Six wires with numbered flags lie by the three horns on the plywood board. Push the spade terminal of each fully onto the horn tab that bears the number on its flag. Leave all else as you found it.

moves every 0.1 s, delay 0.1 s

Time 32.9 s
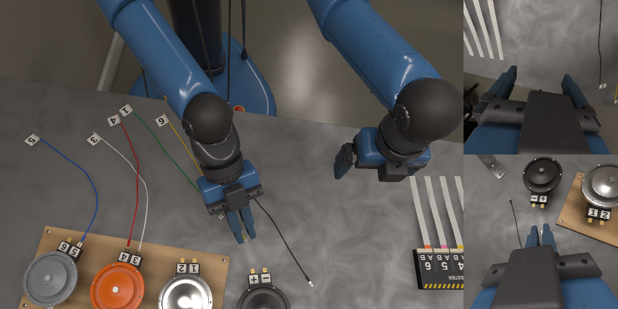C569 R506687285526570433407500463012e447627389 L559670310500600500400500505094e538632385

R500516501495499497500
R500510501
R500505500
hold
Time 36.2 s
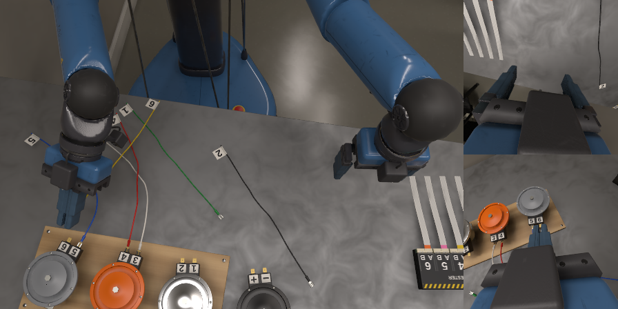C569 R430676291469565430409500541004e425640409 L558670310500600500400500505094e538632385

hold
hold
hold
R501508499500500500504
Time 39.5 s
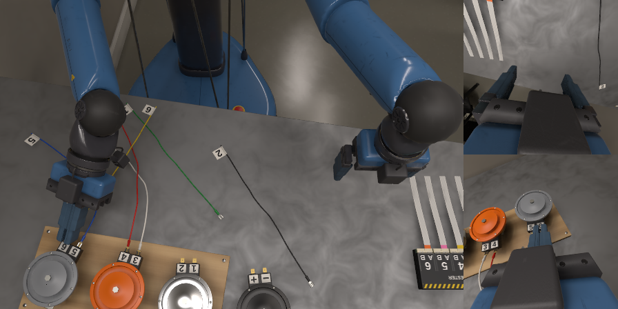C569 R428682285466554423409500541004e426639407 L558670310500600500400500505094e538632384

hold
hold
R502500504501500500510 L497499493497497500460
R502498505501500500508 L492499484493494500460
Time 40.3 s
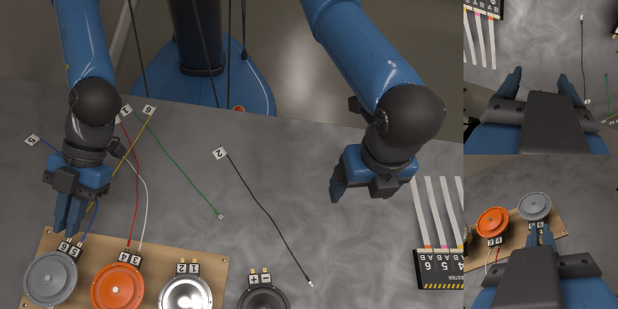C569 R428676290472558424406500535012e424640412 L552670298502598482401500489061e535632384

R491482521508488498500 L483502471487490498460
R488486523509487498500 L483502471487489497460
R487490525509487498500 L484504471487489497460
R487493525509488499500 L485505472487490496471
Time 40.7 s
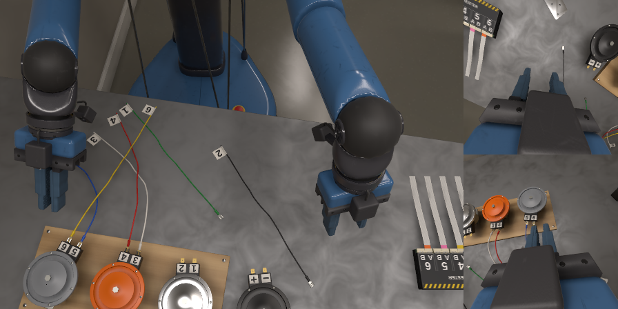C569 R423669300488569428401500516012e420642420 L544672285510593464404500473027e531632384

R490496521507490499500 L485507472487490496500
R493498515505493499500 L484510473487490495500
R496500508503496500500 L485513474488490494500
L487516477489490495500
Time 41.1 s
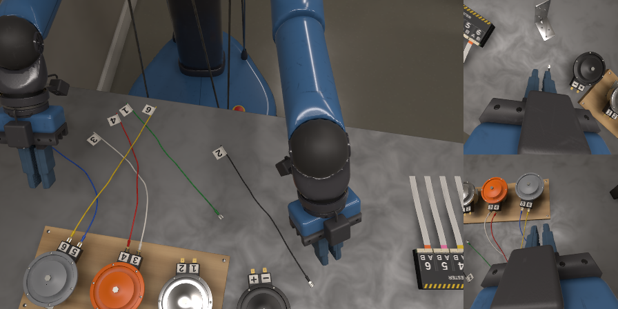C569 R420668307497574433400500505012e419643424 L538675274521585452408500461012e527631383

L490515482490492496500
R500500500 L493511488492494496500
L496506495
hold
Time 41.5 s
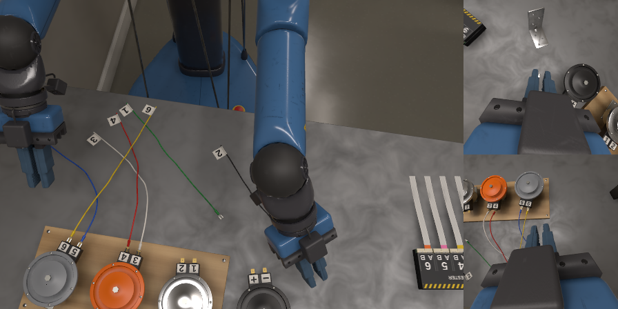C569 R420668307497574433400500504012e419643424 L534681267532577444413500451012e522630380

hold
hold
hold
hold
L503511498495500497500
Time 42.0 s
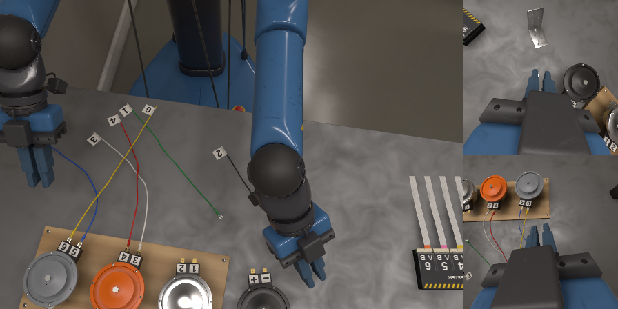C569 R420668307497574433400500504012e419643424 L534681267532577444413500451012e522629380

L505521496491500494500
L503523498490500494500
L500520499491500495500
L499516500495501497500
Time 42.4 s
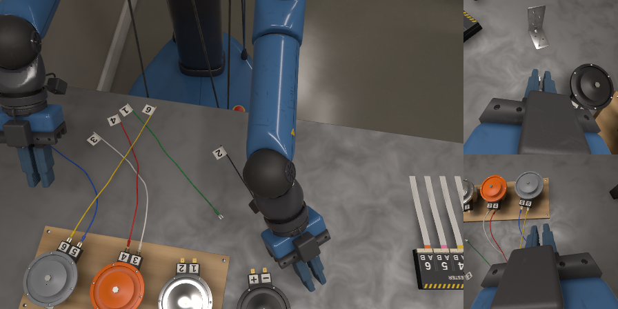C569 R420668307497574433400500504012e419643424 L535690266538566435413500450012e521630381

L499511500
hold
L500502501
L500502501500500500497
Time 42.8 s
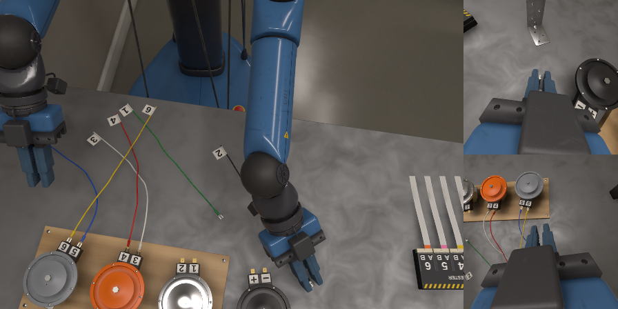C569 R420668307497574433400500504012e419643424 L535693266538564433413500451012e521630381

hold
hold
hold
L501502501501500500497
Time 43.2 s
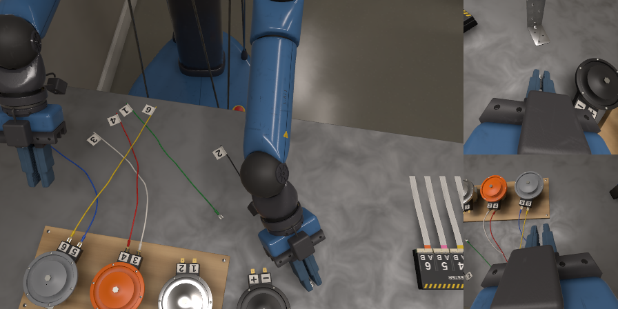C569 R420668307497574433400500504012e419643424 L535693266538564433413500451008e521630381

hold
hold
hold
L501502501501500500497
hold
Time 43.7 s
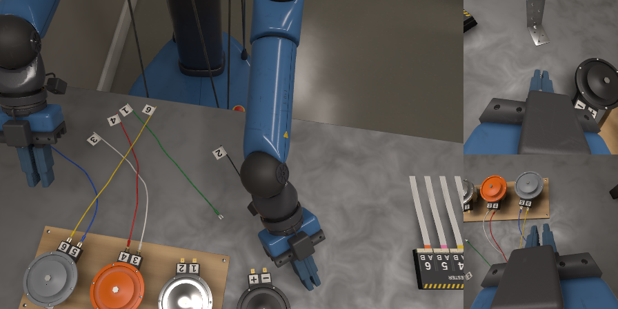C569 R420668307497574433400500504012e419643424 L535693266538564433413500451004e521630381

hold
L497490501501501501504
L492476503503503502500
L482465504505507503500
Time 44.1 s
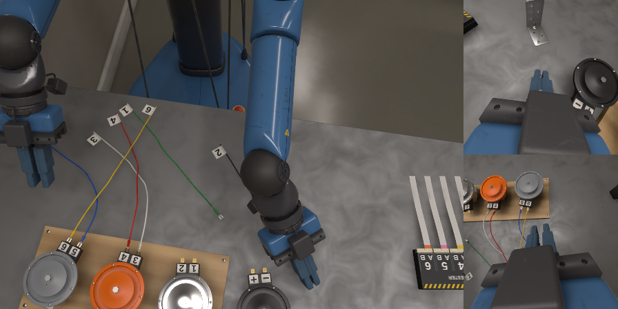C569 R420668307497574433400500504012e419643424 L534690266536565433412500452003e521631382

L473463508508510503500
L464465510509512503500
L457471511509513504500
L453479512510513504500
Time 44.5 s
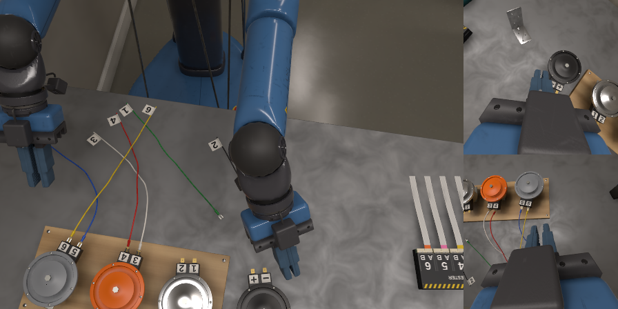C569 R420668307497574433400500504012e419643424 L518673271521575437405500469004e519633386

L451484512510513503500
L449490512510513502500
L447495512511513502500
L447500510510513502500
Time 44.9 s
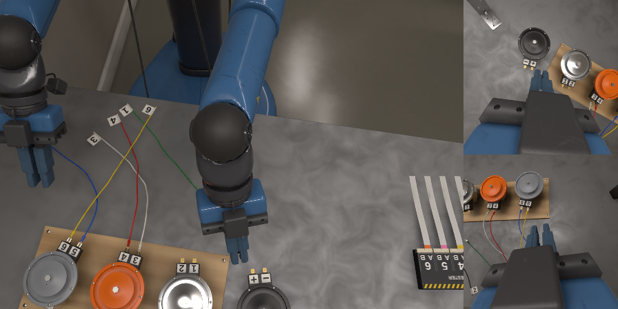C569 R420668307497574433400500504012e419643424 L496669277507585447401500488004e514631384

L450505507510512501500
L462510500508510500500
L477511495505507500500
L490507496503503501500
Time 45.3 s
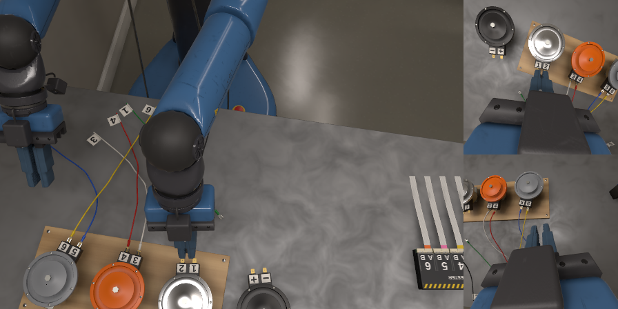C569 R420668307497574433400500504012e419643424 L480672277499590457400501503004e508626377

L497502499501501501500
hold
hold
hold
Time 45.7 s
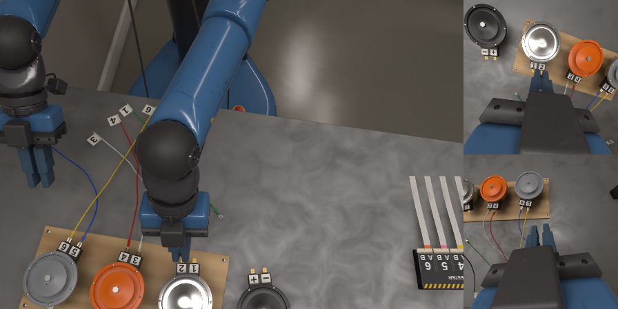C569 R420668307497574433400500504012e419643424 L479673277498591458400500504004e508625377

hold
L499510503
L498519506
L498518505
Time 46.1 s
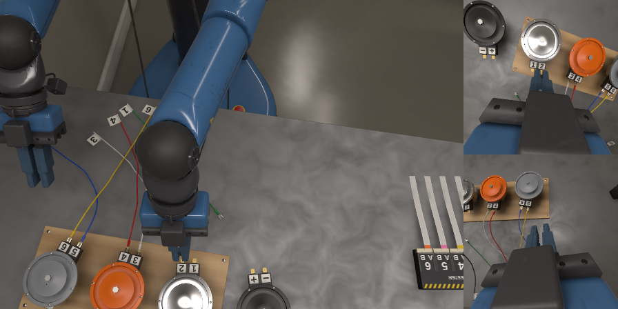C569 R420668307497574433400500504012e419643424 L479677278498591458400500504004e508626378

L499511501
L500506498
L500503496
L500502496
